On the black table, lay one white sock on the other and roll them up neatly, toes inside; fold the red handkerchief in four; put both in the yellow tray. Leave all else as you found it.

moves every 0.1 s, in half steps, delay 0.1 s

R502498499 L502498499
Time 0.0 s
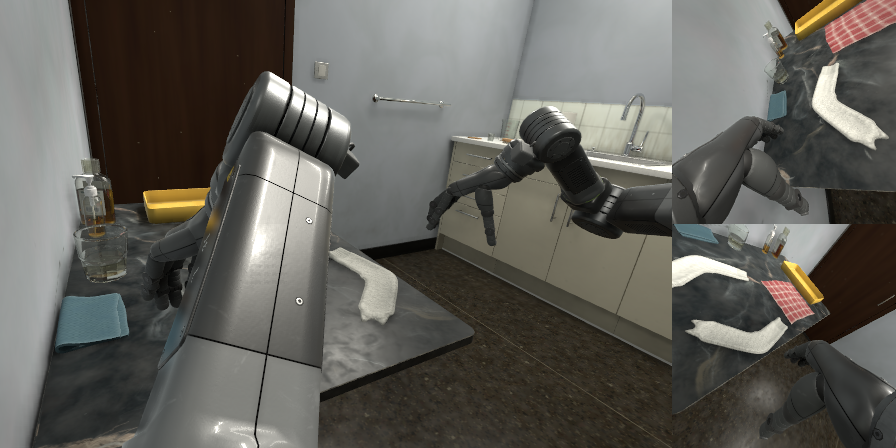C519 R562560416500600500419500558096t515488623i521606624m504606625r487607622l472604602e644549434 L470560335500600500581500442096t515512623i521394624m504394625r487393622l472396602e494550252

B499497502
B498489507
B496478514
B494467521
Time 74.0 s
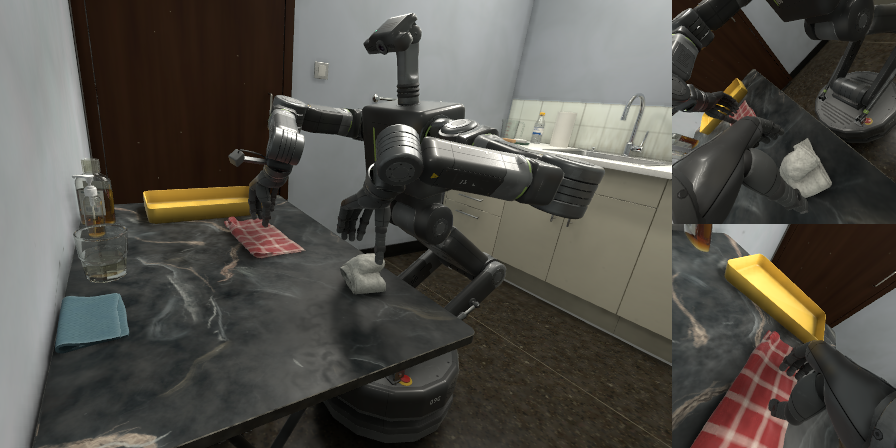C519 R455580469500600500448500585044t515517624i521577625m504577626r487578621l472579609e464518524 L519573416500600500531500405096t515510624i521396625m504396625r487396622l473400605e597531404

R499538504500502500500 L503568503
R501536504 L501564504
R502526501 L501550504
R501514502 L501526502
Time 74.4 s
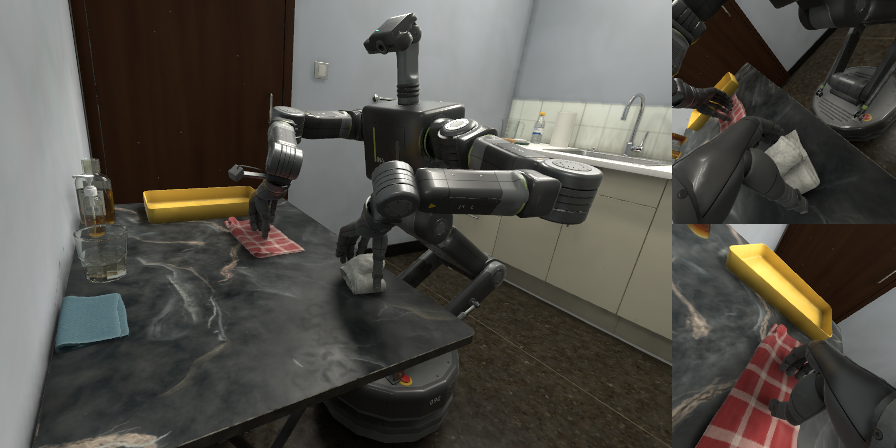C519 R455588469500600500448500586044t515517624i521577625m504577626r487578621l472579609e464525524 L519586417500600500531500405096t515510624i521396625m504396625r487396622l473400605e598533404

R501502502498500501500
hold
Rt500505500i500495500m500495500r500495500l500495500 Lt500492501i500509501m500507501r500506500l500506503
Lt500486501i500514501m500512501r500511500l500511504
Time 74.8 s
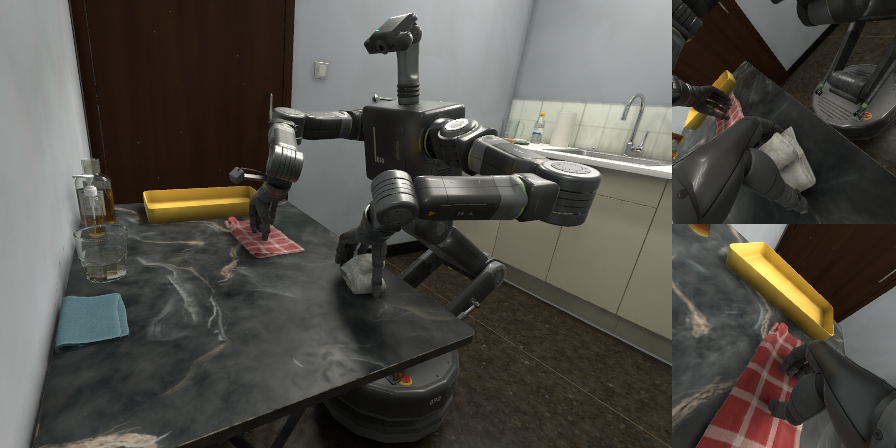C519 R455589469500600500449500586044t515517624i521577625m504577625r487578621l472579609e464526523 L519589416500600500531500405096t515510624i521397625m504396625r487396622l473401605e598534404

Rt500505500i500495500 Lt500486500i500514500m500513500r500512500l500512504
Rt500504500i500495500m500495500r500496500l500495500 Lt500490500i500511500m500511500r500512500l500510502
Rt500504500i500495500m500495500r500496500l500495500 Lt500490500i500512500m500512500r500512500l500510500
Ri500495500m500495500r500496500l500495500 Lt500487500i500513500m500512500r500512500l500512500
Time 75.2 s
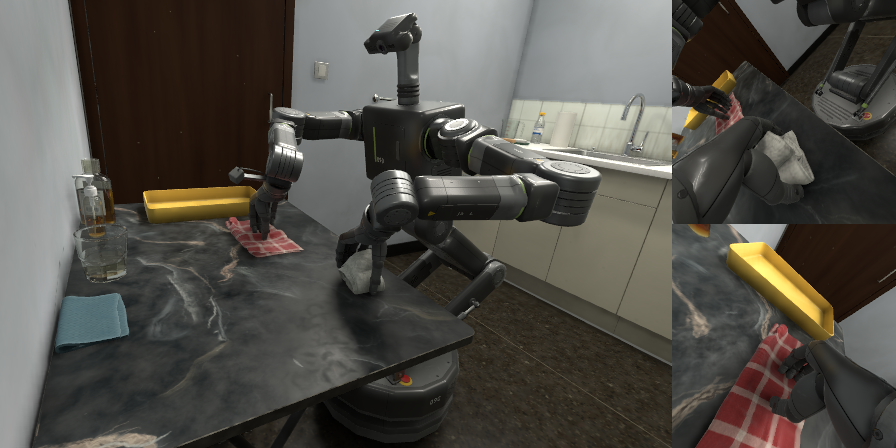C519 R455589469500600500449500586034t515522624i521571625m504571625r487572621l472573609e464526523 L519589416500600500531500405068t515495624i521413625m504411625r487410622l473415609e598534404

Rt500504500i500495500m500495500r500496500l500495500 Lt500488500i500512500m500512500r500512500l500511500
Rt500504500i500495500m500495500r500496500l500495500 Lt500490500i500512500m500512500r500512500l500512500
Rt500504500i500495500m500495500r500496500l500494500 Lt500490500i500511500m500512500r500512500l500505500
Rt500504500i500495500m500495500r500496500l500494500 Lt500490500i500505500m500511500r500511500l500504500
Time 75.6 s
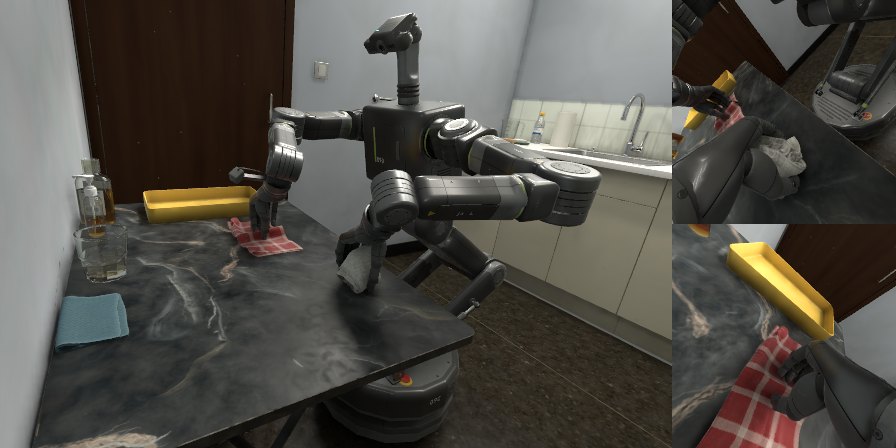C519 R455589469500600500449500586025t515525624i521566625m504565625r487567621l472566609e464526523 L519589416500600500531500405040t515482625i521428626m504426626r487425622l473429609e598534404

Rt500505500i500495500m500495500r500496500l500494500 Lt500491500i500505500m500506500r500505500l500502500
Ri500495500m500495500r500496500l501494500 Lt500496500m500503500r500504500
Rt500505500i500495500m500495500r500496500l501494500 Lt500498499m500502499r500504500l500504500
Rt500505500i500495500m500495500r500496500l500494500 Lt501492498i500506499m500504499r500508500l500507500
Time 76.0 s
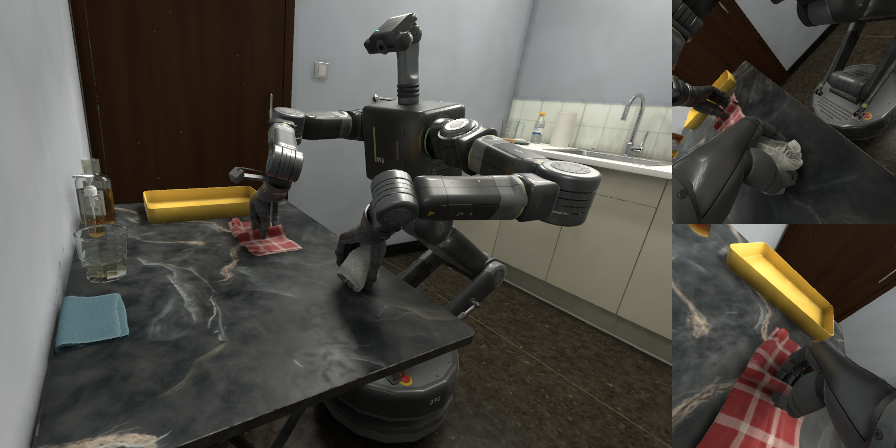C519 R455588469500600500449500586015t515529624i521560625m504559625r487562621l472559609e464526523 L519589416500600500531500405025t515474625i521434626m504434626r487433622l473432609e598534404

Rt500505500i500495500m500495500r500496500l500494500 Lt501488497i499507498m500505499
Rt501506500i500494500m500495500r500496500l500494500
Rt501507500i500494500m500494500r500495500l500495500 Lt500495499i500503499r500503500l500502500
Rt501503499i500493499m501494499r500495500 Lt500500501i500501500l500502500
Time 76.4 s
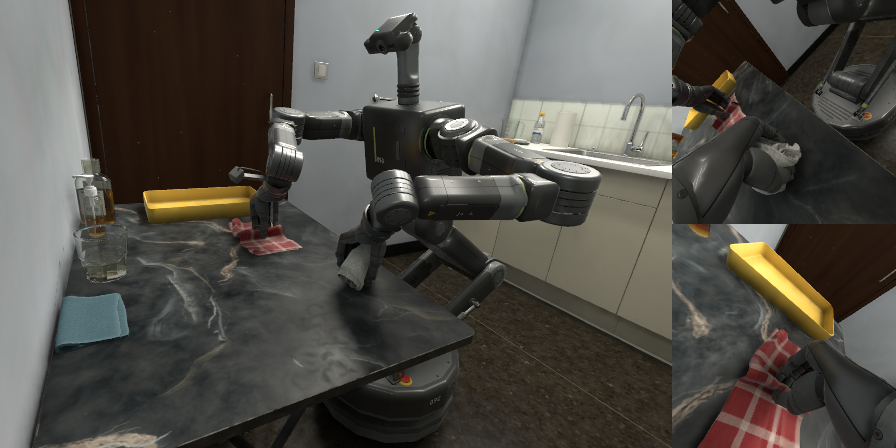C519 R455588469500600500449500586009t515531625i521556626m503555626r487557621l472552610e464526524 L519589416500600500531500405011t516465623i520439624m504438625r487440622l473438609e598534404

Ri500492498m501498499r500495500 Lt500502501i500500501
Rt501512497m501496498r500492500 Lt500502500r500502500l500502500
Rt501518496i499492497m500495498 Lt500501500m500501500l500502500
Rt501521494i499492497m500494498 Lr500502500
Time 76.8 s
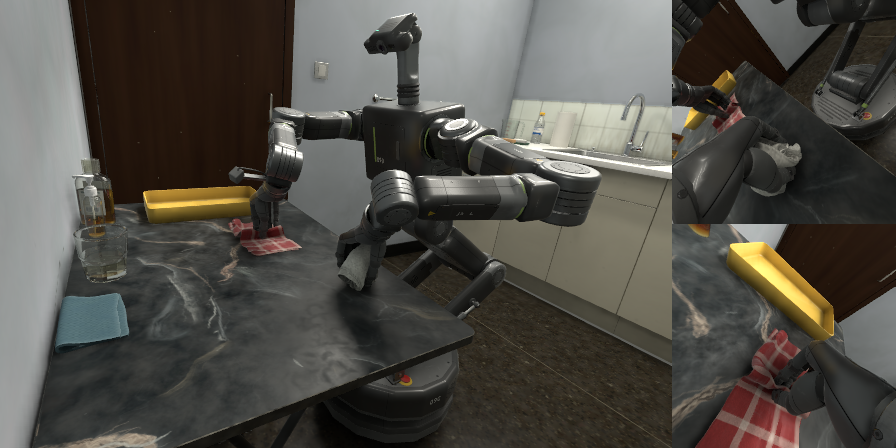C519 R455588469500600500449500586004t515533625i521550626m504553626r487550622l472549610e464526524 L519589416500600500531500405014t516468624i521439625m504438625r487442622l472440609e598534404

Lt500500501
Rt501518494 Lt500500501
hold
Lm500501501r501501500l500501500
Li500501500r501502500l500502500
Lm500502500
R501490504 L501484502t500498500i500502500
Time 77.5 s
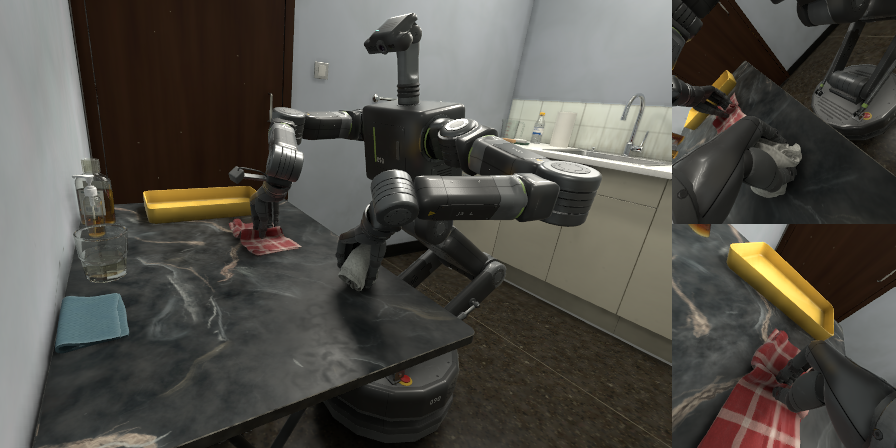C519 R455588469500600500448500586001t516535625i521551626m504551626r487547621l472549610e464526524 L519589416500600500531500405015t515469625i521439625m504439626r488444622l472443609e598534404

R501464504 L501458502r500502499l500501500
R499438504500498500500i499490496e499456502 L501436502m500501500
R500422508500496500500e499436504 L501430504i500502500m500502500l500501500e499480498
R504416515500490500500m500495498e497424511 L501434504l500501500
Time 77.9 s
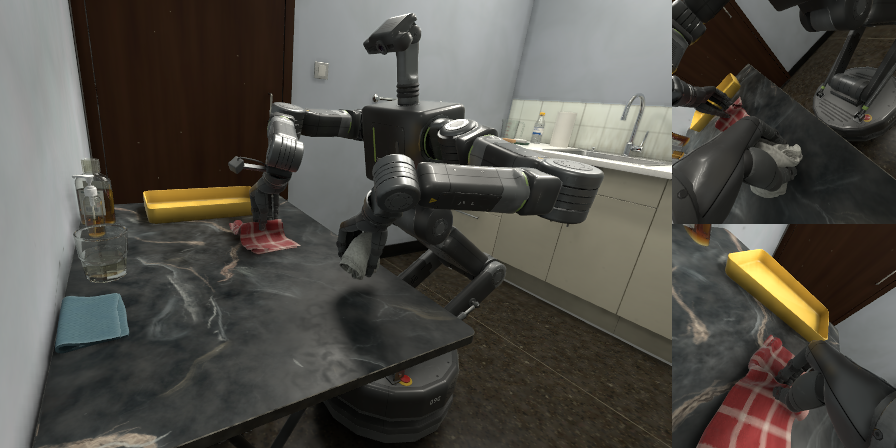C519 R455581469500600500448500585001t516536625i521551626m504551626r487547621l472549610e463522524 L519581416500600500531500405013t516469625i521440626m504441625r488446621l472444609e598533404

R504408522500484500500e493420525 L499440504t500498499r500502500l500502500
R504402528500478500500e491418532 L499444504t500497499
R505400532500476500500e492418538 L499448504i500502500m500501500
R508400533500474500500e496418543 L499448504
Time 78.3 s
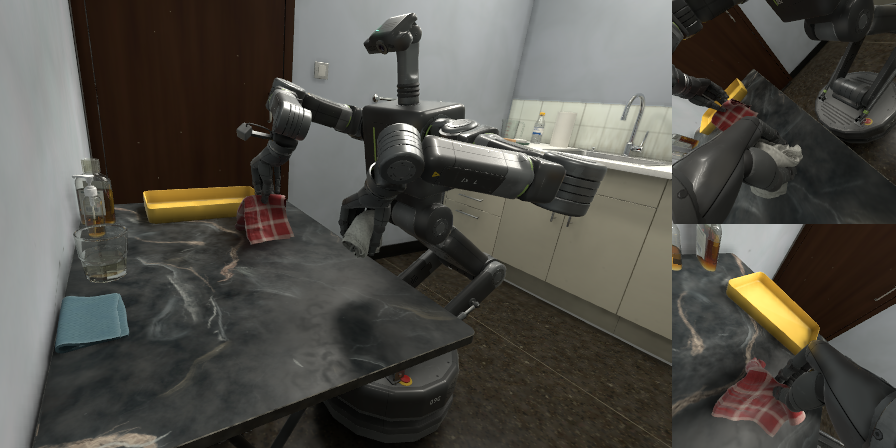C519 R456564473500600500439500579001t516536625i521551626m503551626r487547621l472549610e461507529 L519570417500600500531500405012t516468625i521441626m504442625r488447622l472446609e598530404

R506398534500474500500e502416543 L499448504e493496498
R506418527502478499500e508430535 L499458504e493496498
R503454518
L501492502
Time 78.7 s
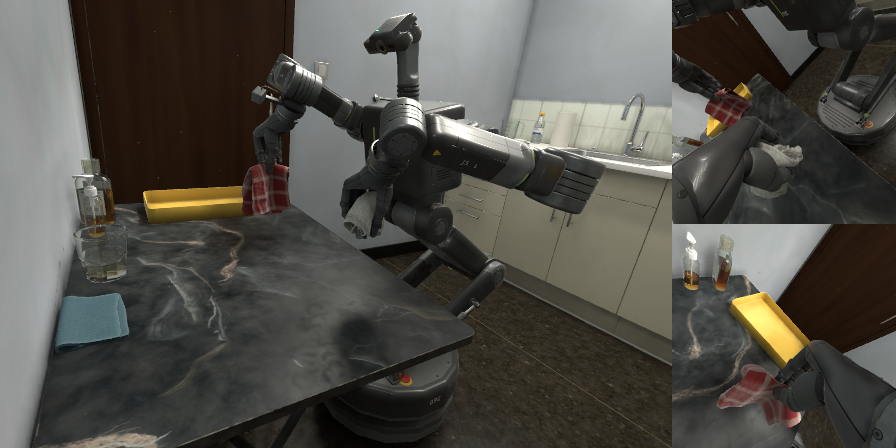C519 R457547479500600500427500568001t516536625i521551626m503551626r487547621l472549610e461491537 L519561417500600500531500405011t516468624i521442626m504442626r488447622l472446609e596529403

hold
hold
hold
hold
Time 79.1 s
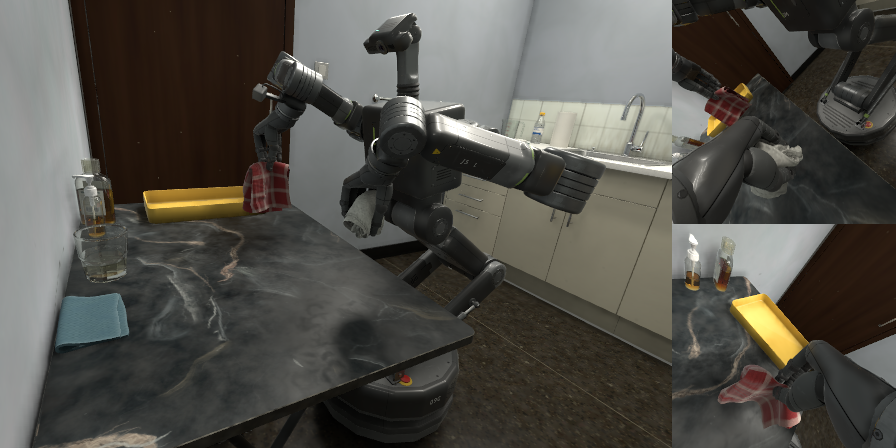C519 R457546479500600500427500568001t516536625i521551626m503551626r487547621l472549610e462490538 L519561417500600500531500405011t516468624i521442626m504442626r488447622l472446609e596529403

hold
hold
hold
hold
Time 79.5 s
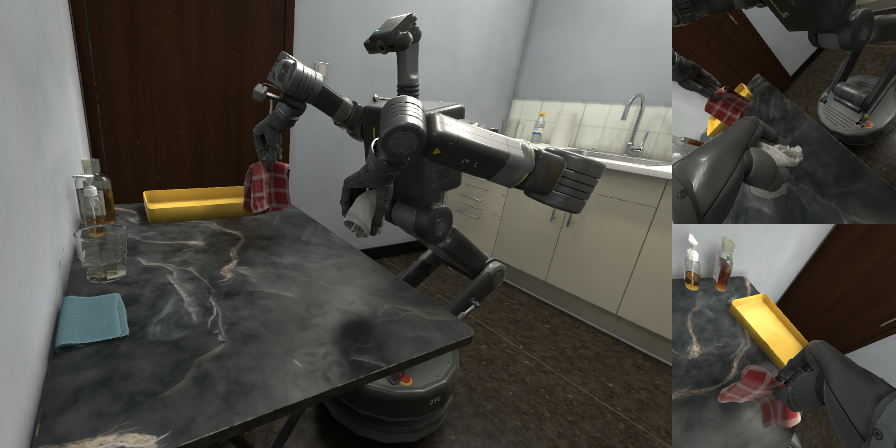C519 R457546479500600500427500568001t516536625i521551626m503551626r487547621l472549610e462490538 L519561417500600500531500405011t516468624i521442626m504442626r488447622l472446609e596529403

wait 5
R486498523497486497500e491478534 L484496517500498500500
R471498544494470493500e484456567 L469496530500496500500
R462498561493462492500e479450592 L460496541
R462498563493460492500e473472591 L460496541498496501500
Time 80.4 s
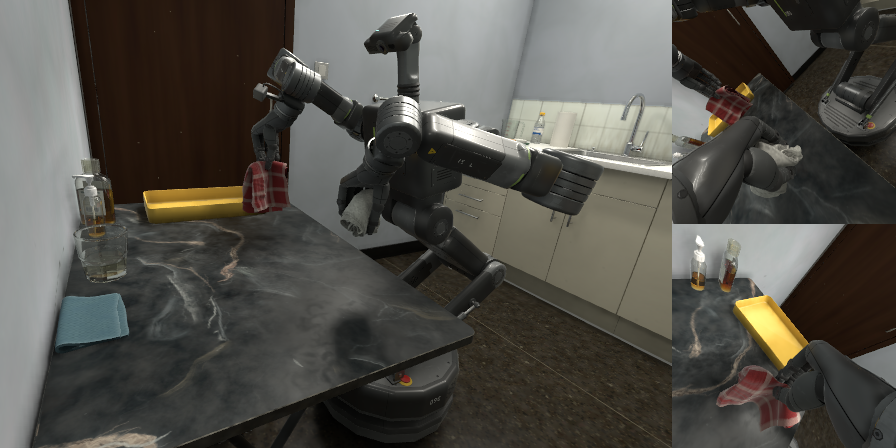C519 R455546482502600499421502561001t516536625i521551626m503551626r487547621l472549610e460486544 L516561419500600500532500405011t516468624i521442626m504442626r488447622l472446609e594529403

R463498559495460491500e467494593 L461498538498496501500
R462498557495460491500e465506596 L461498537500494500500
R462500557497460490500e469512594 L461500538
R461498557497462490500e476512595 L459496539501496502500
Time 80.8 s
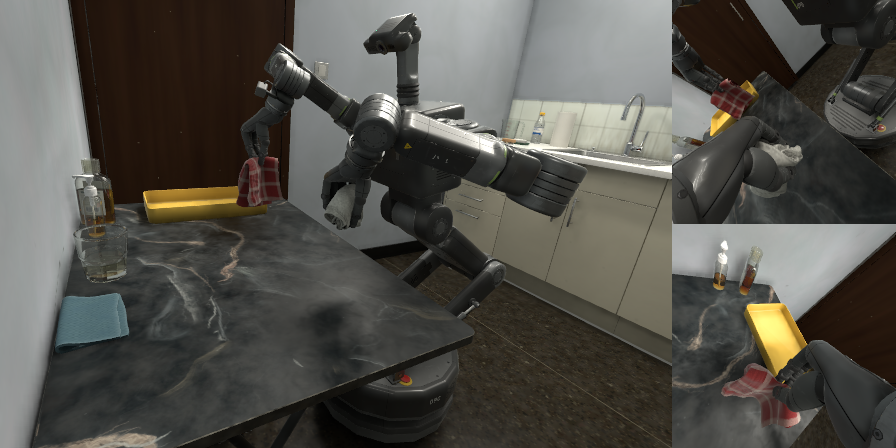C519 R447547493508600497408509538000t516536625i521552626m503551626r487547621l472549610e454483562 L508561426500600499534499406011t516468624i521442626m504442626r488447622l472446609e587531402

R461498557497462490500 L462496540501496502500
R461498559497462490500 L461496538500494500500
R462498557499460490500e482538587 L461498538
R462500557499460490500 L459498539500496500500
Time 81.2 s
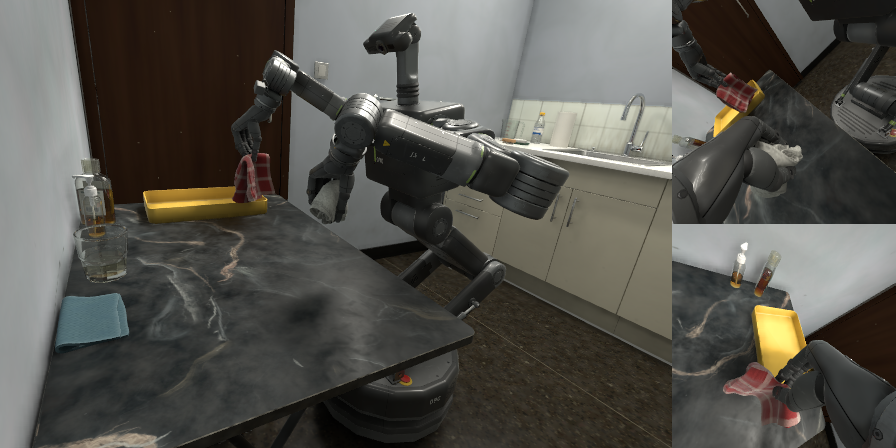C519 R440547504516599498402516514000t516536625i521552626m503551626r487547621l472549610e450486580 L501561434500600500537500407011t516468624i521442626m504442626r488447622l472446609e580532402

R462500557499460490500 L461498538499496502500
R462500557500462492500 L461496538500494500500
R464500554502462491500 L461496538
R463502552504462491500 L461496538500496500500
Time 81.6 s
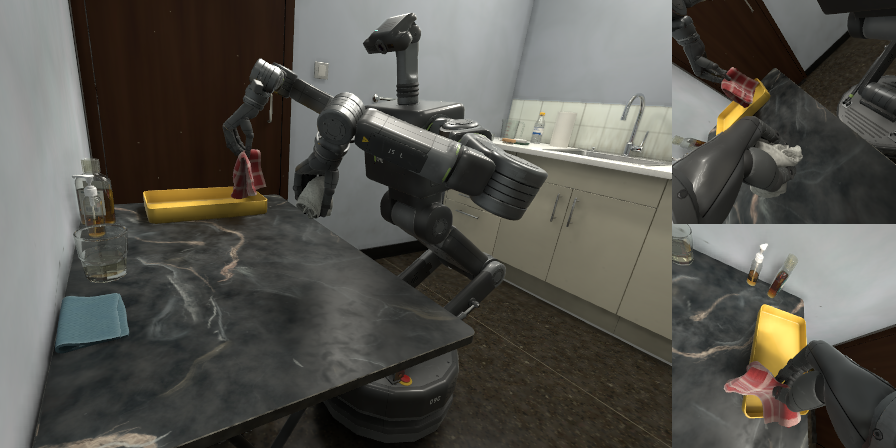C519 R433547515522597502403522487000t516536625i521552626m503551626r487547621l472549610e448493597 L493561441500600500540500408011t516468624i521442626m504442626r488447622l472446609e572533402

R464506548504462491500 L461498538499496502500
R466516541503464489500 L460498541501494502500
R472536527505468488500 L456498542500494500500m500501500e450496508
R474554510505474488500e490526495 L455498545500494500500
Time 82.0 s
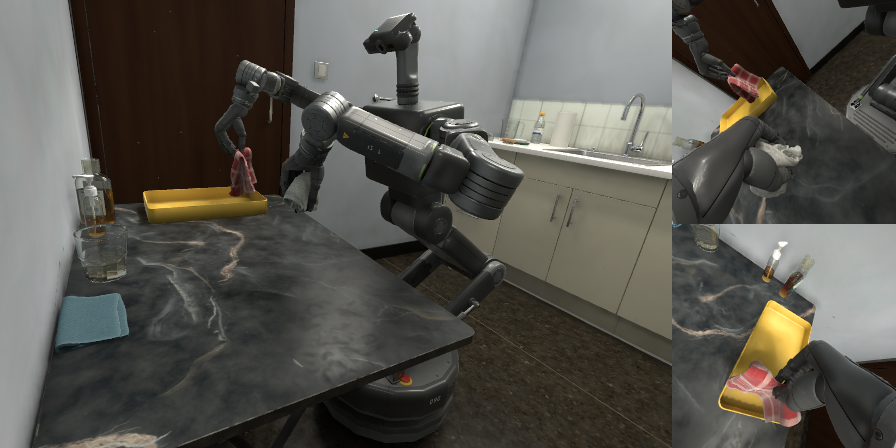C519 R426548524527596510411529465000t516536625i521552626m503551626r487547621l472549610e449499606 L485561448500600500543500410011t515468624i521442626m504442626r488447622l472446609e563534403

R469564493507482490500e486520473 L454496543r500501500
R460562478505488490500 L457496540501496502500
R452556470506494492500 L463496536501496502500l500501500
R444550464504498493500 L466498533500494500500
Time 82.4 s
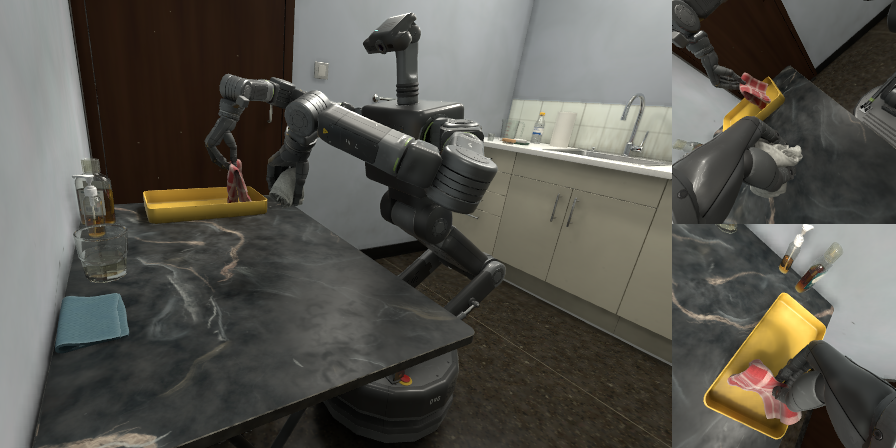C519 R420560524533593518419538454000t516536625i521552626m503551626r487547621l472549610e446504603 L476561456500600500545500411011t515468624i521442626m504443626r488448622l472446609e553532406

R439544462503500495500 L470498532
R436540460501500496500 L469498530500496500500
R437540462501500498500 L471498529501496502500
R437542462 L471498529
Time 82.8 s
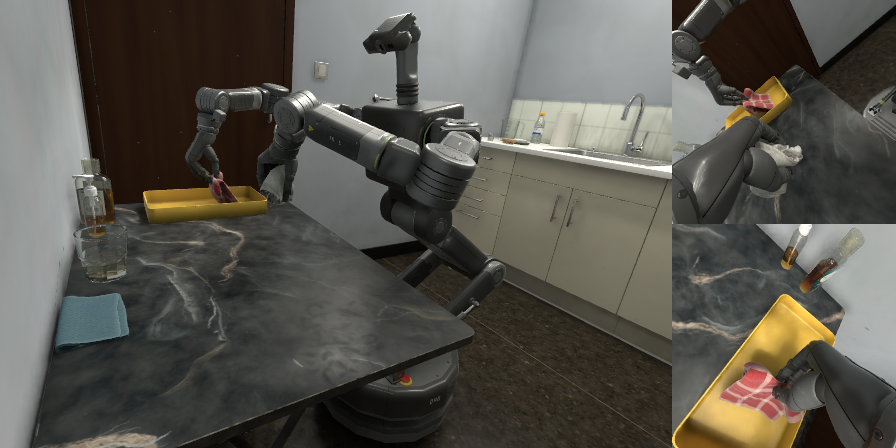C519 R408569517537590521422543454000t516536625i521552626m503551626r487547621l472549610e443509590 L469561462501600500548499412011t515468624i521442626m504443626r488448622l472447609e545532408

R439546464502500499500e494532416 L473498529500498500500
R439546462502500499500e500536406 L474496526500496500500
R439548464502500499500e506542398 L479496521
R444546466i499490496m501496498r500501500 L484496517
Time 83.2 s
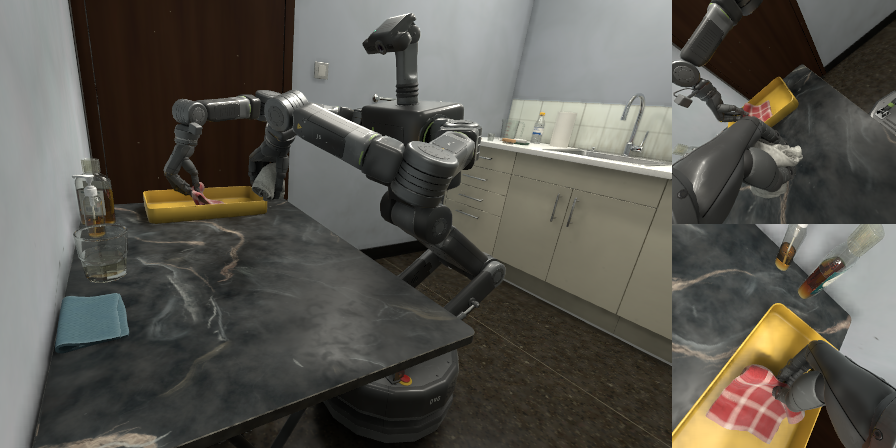C519 R396578510539589522423545455000t516536625i521552626m503551626r487547621l472549610e441516574 L463561468501600500550499413011t515468624i521442626m504443626r488448622l472447609e539533411

R465530479500500500500t500512496i500495498m501500499r500505501l499504500 L493498510
R485510490t499501499i500509501m501508500r499514501l499510500
R498496499t499493500i500512500m500512500r500515501l500516500
R500492500t499491500i499512499m500513499r501510500
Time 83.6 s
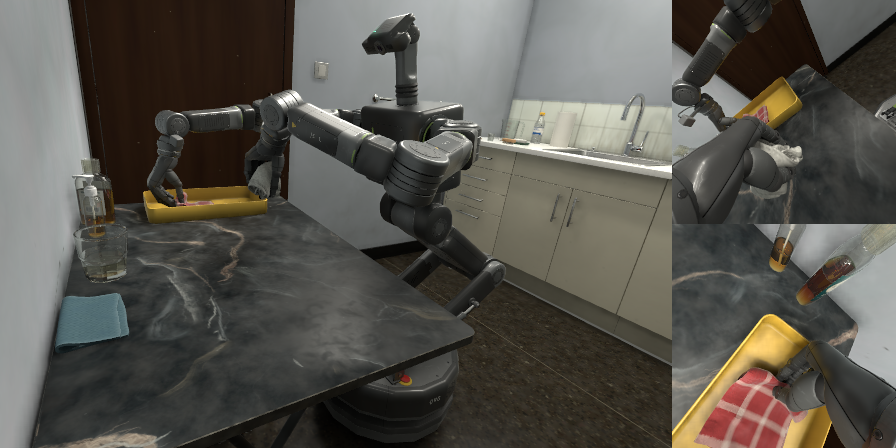C519 R388585505540589523423546455001t516537624i521553626m504553626r487552622l471553609e443522560 L461561470500600500551500414011t515468624i521442626m504443626r488448622l472447609e536532413

R500492500i500509499m500509500r501508499
R499494498i500504499m500504500l501505500
Ri500501500
hold
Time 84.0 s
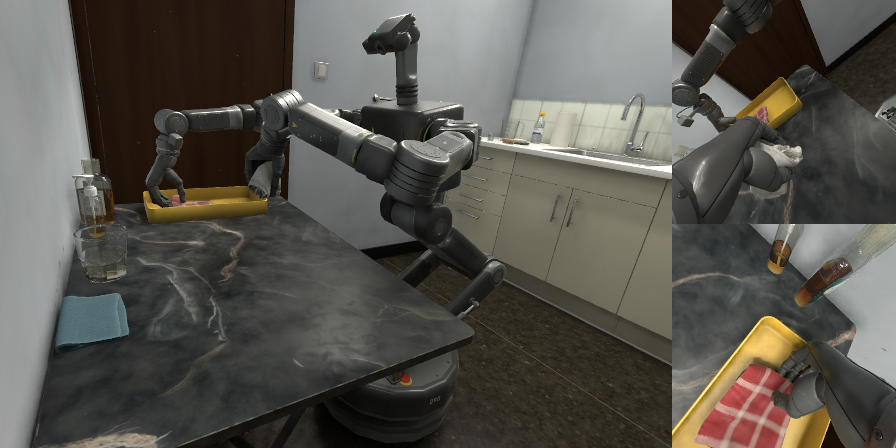C519 R387584504539589523423545455022t515529624i521566625m504566625r488564621l472566610e444522558 L461561470500600500550500414011t515468624i521442626m504443626r488448622l472447609e536532413

hold
hold
hold
hold
hold
R502496501
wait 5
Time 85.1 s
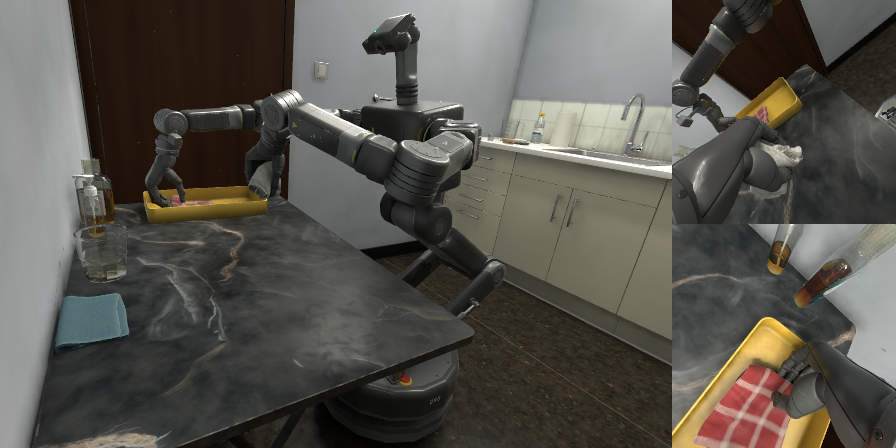C519 R387584504539589523423545455022t515528624i521565625m504566625r488566621l473568610e444522558 L461561470500600500550500414011t515468624i521442626m504443626r488448622l472447609e536532413

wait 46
R493470498496500507500t500498500i500503500m500502500r500503500l500502500 L495498512
R485442498491500513500 L487498527
R482424509489500518500t500495500i500504500m500504500r500505500l500504500 L477496544
R487424527490500517500t500498500i500502500m500502500r500502500l500502500 L471498558e455490530
R493426554492500515500t500495500i500504500m500505500r500504500l500505500 L462498576
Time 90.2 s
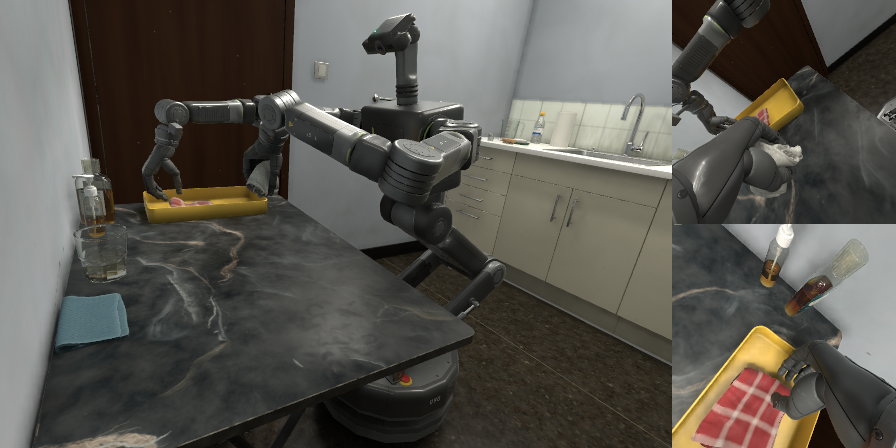C519 R384576504533592519420538453027t515526624i521568625m504568625r488569621l473570610e443518563 L459561474500600500550500414011t515468624i521442626m504443626r488448622l472447609e533532415

R498428578491500513500t500498500i500502500m500502500r500502500l500502500e495458606 L456498590
R501436596491502513500t500494500i500505500m500506500r500505500l500506500e501464618 L451498598498500501500
R503442603491506513500t500498500i500502500m500502500r500502500l500502500e511472622 L450500598
R505454609492510515500t500493500i500506500m500507500r500506500l500506500e519478622 L450504594496498499500
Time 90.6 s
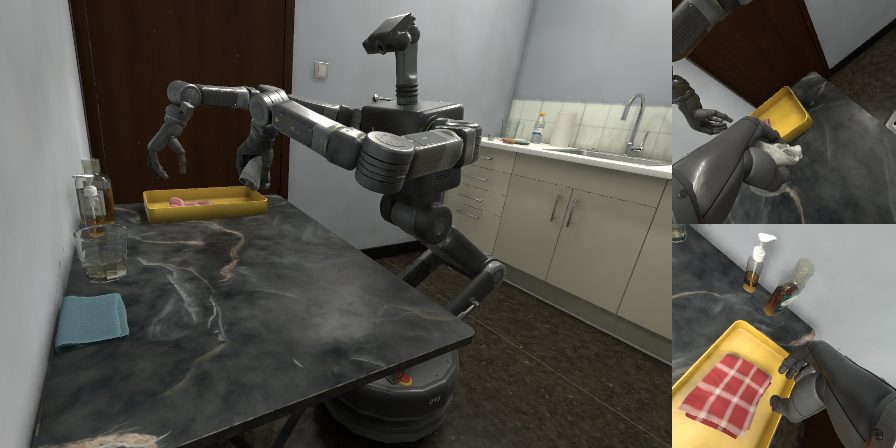C519 R382563517524596514417527452035t515522624i521572625m504572625r488573621l473574610e442509583 L450561490501600500550499414011t515468624i521442626m504443626r488448622l472447609e521530424

R506464613492514515500t500498500i500502500m500501500r500502500l500501500 L452506587496498499500
R505472615492518515500t500493500i500507500m500506500r500507500l500506500 L455508582495500497500
R504474613492518515500t500498500i500502500m500501500r500502500l500502499 L456510577495500497500
R504478605494518514500t500493500i500507500m500507500r500507500l500506500 L457518575493500496500e452482587
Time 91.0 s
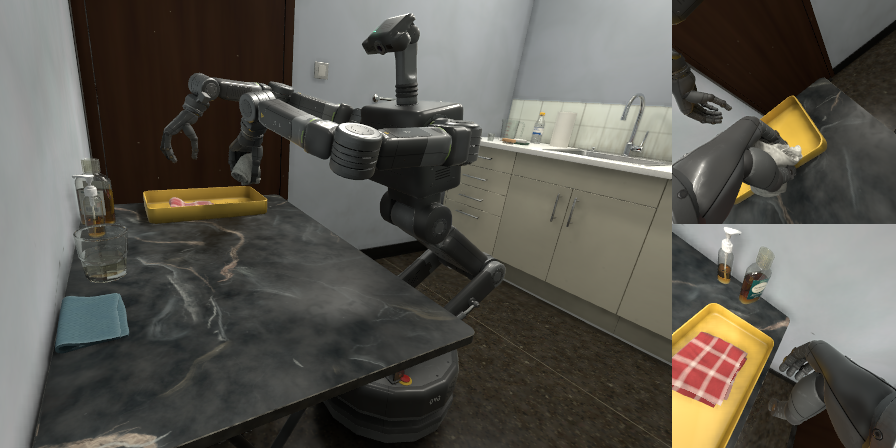C519 R382556538514599506411516458044t515517624i521577625m504577625r487577621l473579610e447507607 L441562507502600497551496414011t515468624i521442626m504443626r488448622l472447609e509528439

R505480588496514514500t500494500i500505500m500506500r500505500l500505500 L462526569491500496500e458470585
R505486559498510509500i500505500r500505500l500505500 L467544560488500495500e465474585
R503492532499506504500 L474560547486500494500e470496584
R501494512 L481568535483500492500e475512585
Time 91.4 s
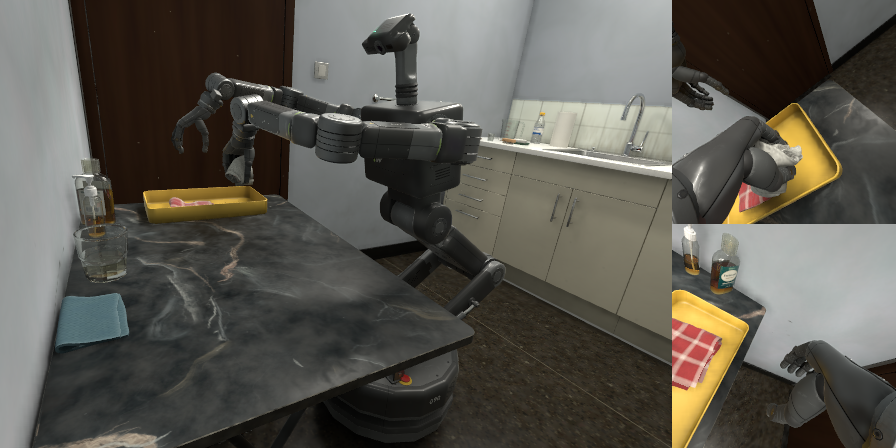C519 R382552556506600501406506467058t515510624i521583625m504584625r487584621l472586610e454509623 L433568521506599490550489414011t515468624i521442626m504443626r488448622l472447609e501524455

L483568528483500490500e480520587
L484558530483500490500e482518595
L488544529483500492500e486520594
L494522521488500495500t499502500i500496500m500495500r499494501l499493501
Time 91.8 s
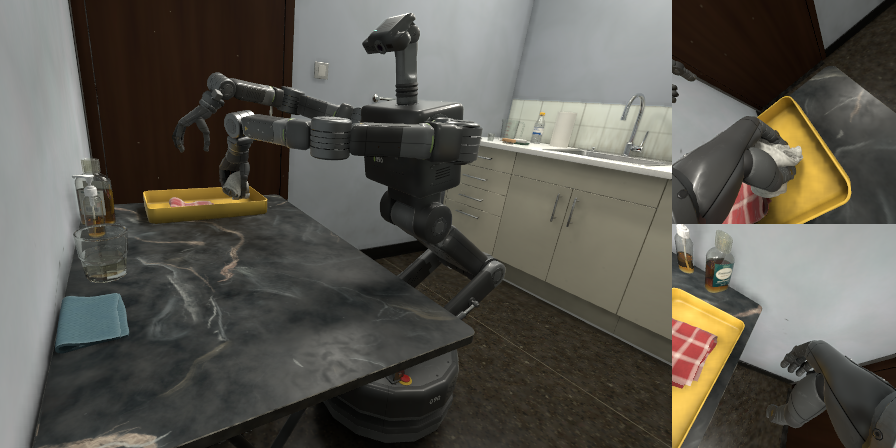C519 R382552557505600501405506468060t515509624i521584625m504584625r487585621l472586609e455509624 L429581527513597479549476416011t515468624i521442626m504443626r488448622l472447609e497526471

Lt499511500i500486500m500487500r500486501l499482501
Lt500517500i500484500m500479500r500475500l500475500
L503498497t500516500i500483500r501481499
Li500490499
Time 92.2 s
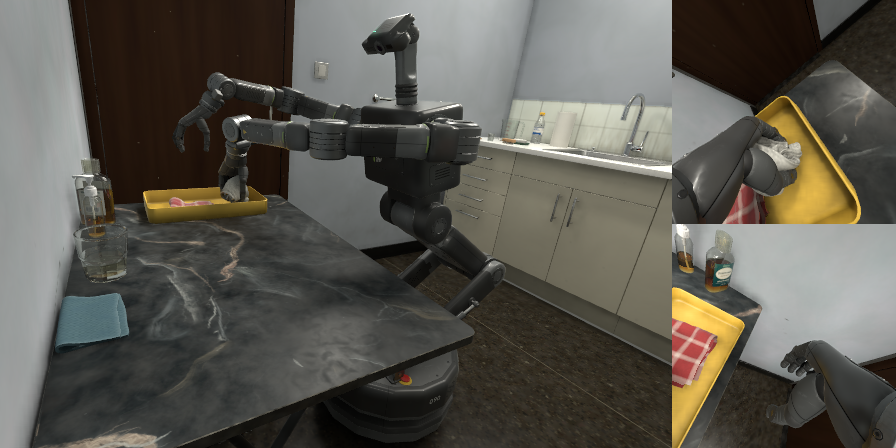C519 R382552557506600501405506468060t515509624i521584625m504584625r487585621l472586609e455509624 L428584529515595474548470418030t515477625i521431626m504431626r487435623l471431611e496528479

Lt500504499r500494499l501494499
Lt500501500
hold
hold
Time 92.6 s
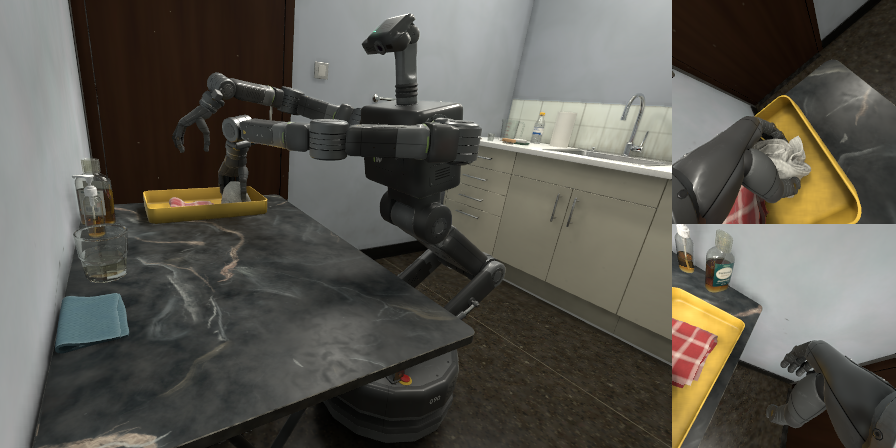C519 R382552557506600501406506468060t515509624i521584625m504584625r487585621l472586609e455509624 L428584529515595474548470418050t515486624i521421625m504421626r488421621l472419609e496528479

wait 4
R503496497 L505496496
R505496496
hold
hold
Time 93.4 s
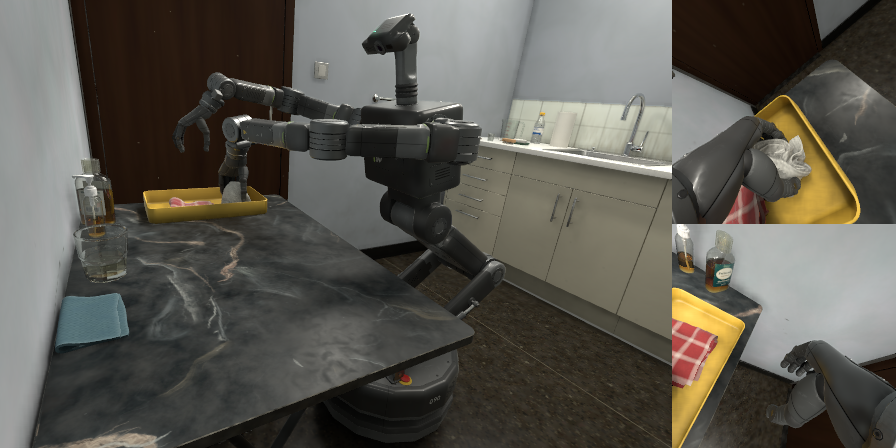C519 R382552557506600501405506468060t515509624i521584625m504584625r487585621l472586609e455509624 L428584529515596474548470418050t515486625i521421625m504421626r488420621l472418609e496528479

hold
L502470506503500503500t500502500i500497500m500497499r500497500l500498500
L498442509507500504500
L498420507510500505500t500507500i500492501m500492500r500492500l500493500
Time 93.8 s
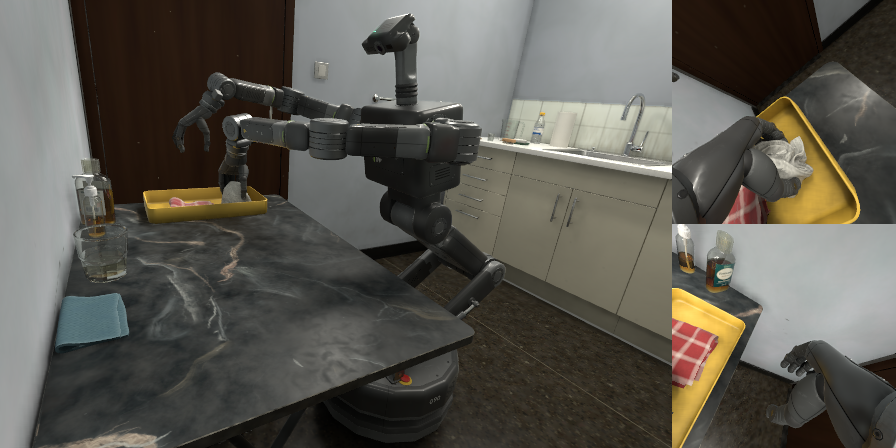C519 R383552557506600501406506468060t515509624i521584625m504584625r487585621l472586609e455509624 L427581529514596475549472417052t515487625i521420625m504420625r488419621l472417609e496527478

L504418499512500507500t500512500i500488500m500488500r500488500l500489498
L513414482515500508500t500516500i500485500m500484500r500486500l500487496e508458443
L526414461517500510500t500513500i500488500m500487500r500488500l500490496e518452411
L539426434517498510500r500492500e528462388
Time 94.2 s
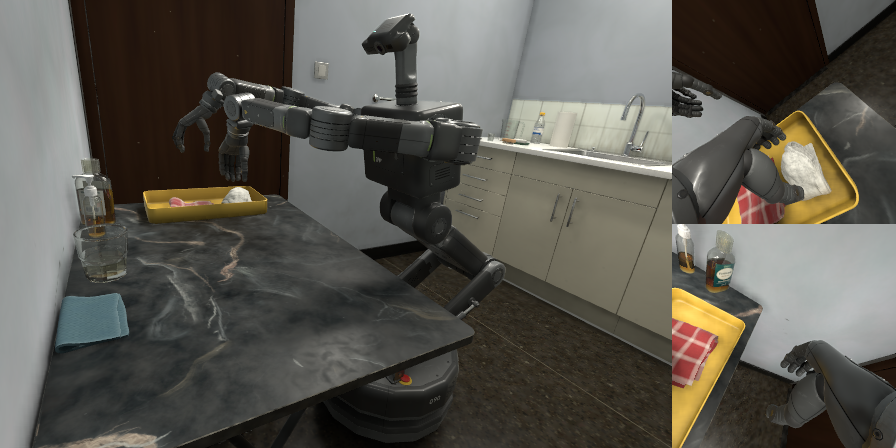C519 R383552557506600501405506468060t515509624i521584625m504584625r487585621l472586609e455509624 L428565529509598484550481415080t515501625i521406626m504405625r487406622l472405607e496521472

L551444418515500508500r500496500l500498499e539492378
L558462406512500507500l500499500
L563472400510500505500
L563480396509500504500
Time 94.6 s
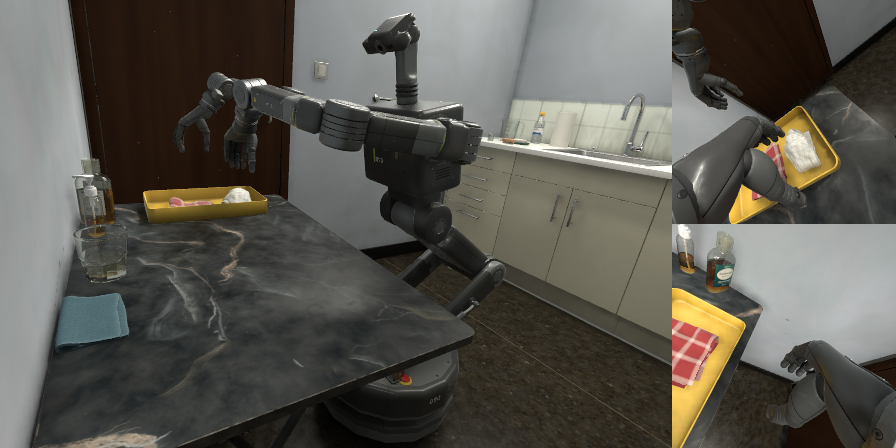C519 R383552557506600501406506468060t515509624i521584625m504584625r487585621l472586609e455509624 L437556513503600493551492414090t515505625i521401626m504401626r487400622l472400605e504517449

L563482396507500504500
L565482394507500504500e575512407
L561482401507500502500e574510420
L541486434504500501500e550506450
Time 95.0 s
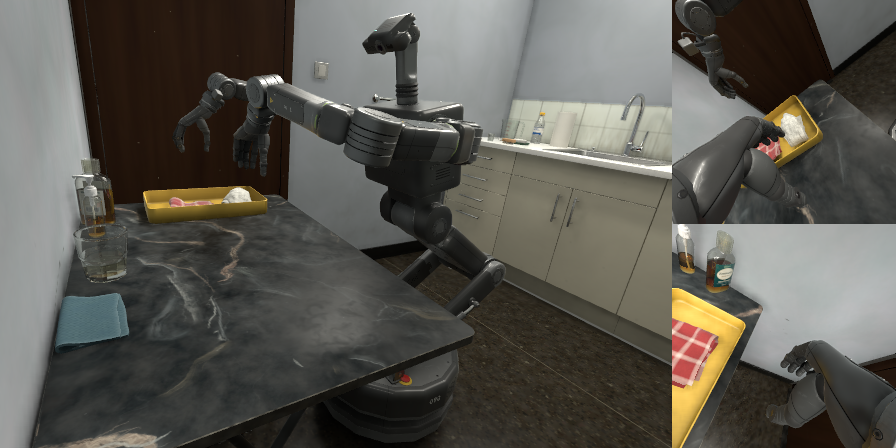C519 R383552557506600501406506468060t515509624i521584625m504584625r487585621l472586609e455509624 L449552493500600498551499414089t515505625i521401626m504401626r487400622l472402605e517520428

L519494472
hold
hold
hold
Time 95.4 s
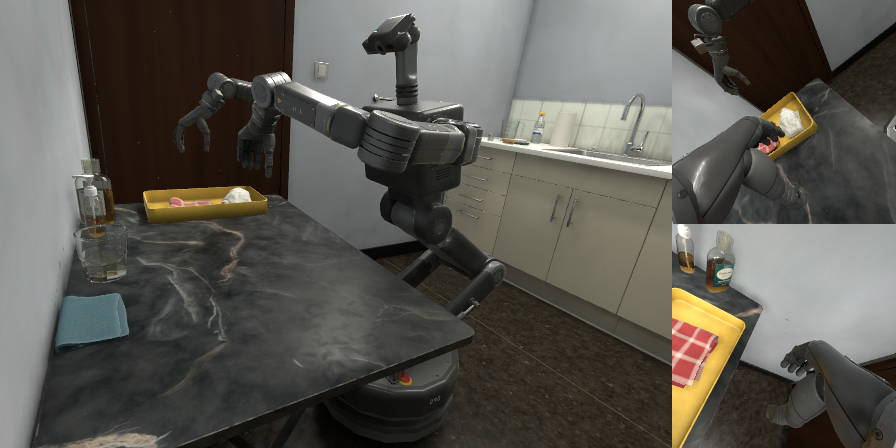C519 R382552557506600501406506468060t515509624i521584625m504584625r487585621l472586609e455509624 L452551488500600500551500414089t515505625i521401626m504401626r487400622l472402605e524521422

hold
hold
hold
hold
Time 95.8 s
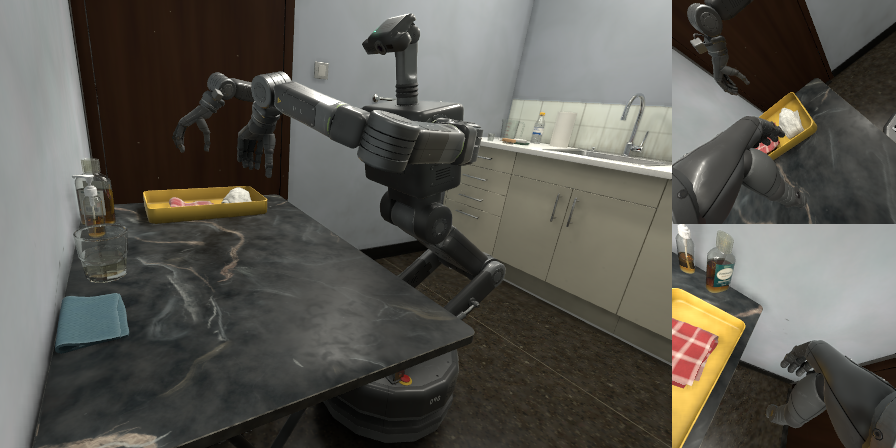C519 R383552557506600501405506468060t515509624i521584625m504584625r487585621l472586609e455509624 L452551487500600500551500414089t515505625i521401626m504401626r487400622l472402605e523521422

hold
hold
hold
hold
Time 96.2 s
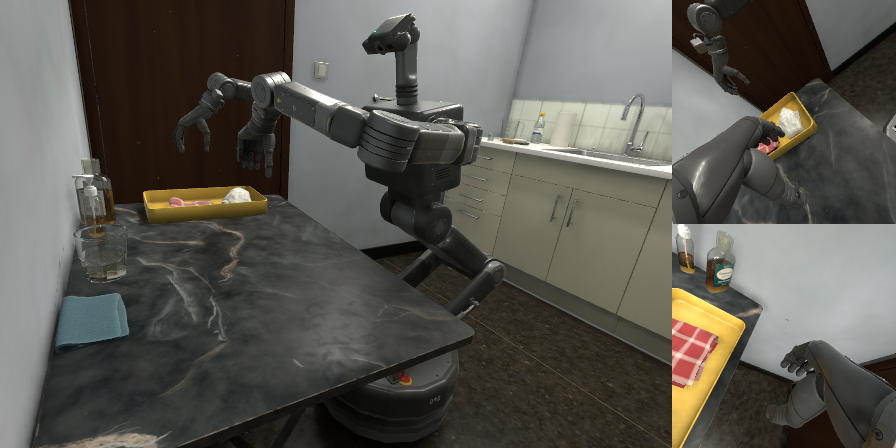C519 R383552557506600501406506468060t515509624i521584625m504584625r487585621l472586609e455509624 L452551487500600500551500414089t515505625i521401626m504401626r487400622l472402605e523521422

hold
hold
hold
hold
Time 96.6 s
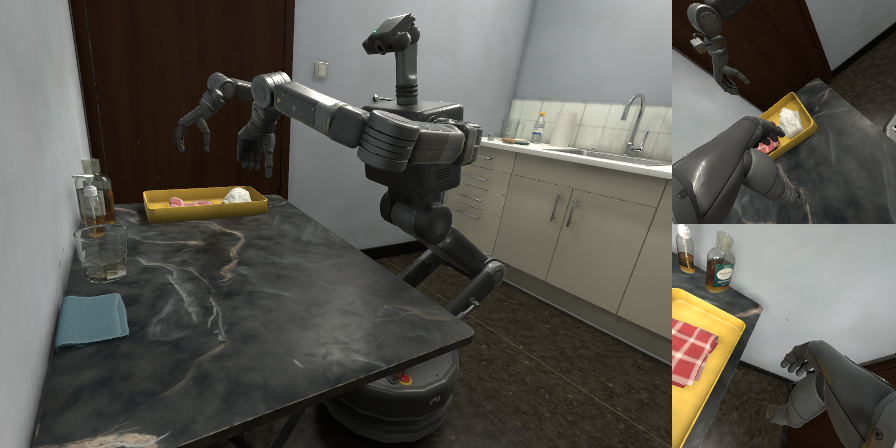C519 R383552557506600501406506468060t515509624i521584625m504584625r487585621l472586609e455509624 L452551487500600500551500414089t515505625i521401626m504401626r487400622l472402605e523521422

done
